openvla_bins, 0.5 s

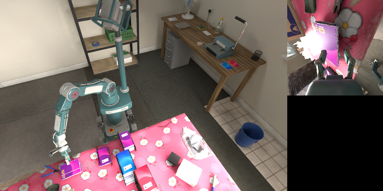R -545 486 1169, 31 94 12, -29 -3 96, 44. Base. Camera 1990, 1 -65 -76

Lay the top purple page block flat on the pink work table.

131 132 120 75 147 115 160 128 128 128
